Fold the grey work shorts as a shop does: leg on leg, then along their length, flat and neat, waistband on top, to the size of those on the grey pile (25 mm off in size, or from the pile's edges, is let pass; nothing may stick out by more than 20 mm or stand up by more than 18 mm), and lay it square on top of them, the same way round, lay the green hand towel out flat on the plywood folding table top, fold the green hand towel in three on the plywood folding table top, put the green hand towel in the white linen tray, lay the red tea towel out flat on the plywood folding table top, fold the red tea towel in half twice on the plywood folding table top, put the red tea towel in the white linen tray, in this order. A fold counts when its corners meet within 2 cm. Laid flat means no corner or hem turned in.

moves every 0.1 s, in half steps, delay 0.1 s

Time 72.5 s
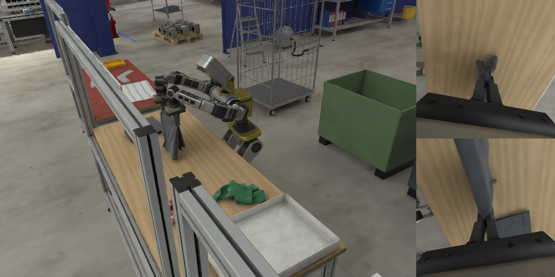C530 R416733735500600500412500453007e431699802 L441733689500600500412500453007e505699664

R500466500e498460503 L500464500e501460498
R500476500e497468505 L501476498e502468497
hold
R499500502500500500500
hold
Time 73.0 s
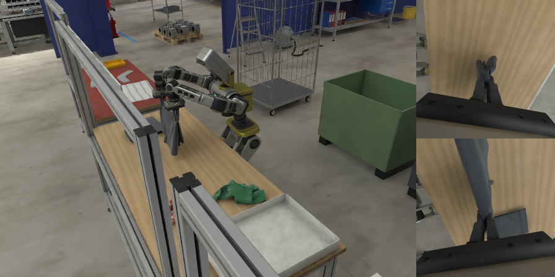C530 R416725735500600500412500453007e430690803 L441725689500600500412500453007e505690663

hold
hold
R500498500
hold
hold
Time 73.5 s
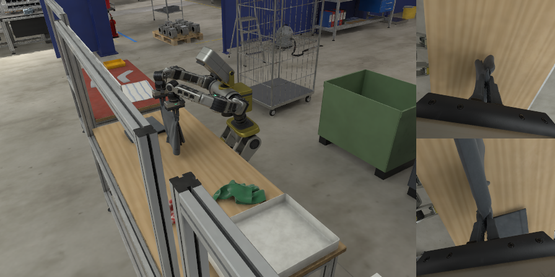C530 R416726735500600500412500452007e430690803 L441725689500600500412500453007e505690663

hold
R500498500499500502500 L500498500499500502500
R498492499496500507500 L498492499496500507500
R496484500493500515500 L497486498492500514500
R494482499491500518500 L495482497490500515500
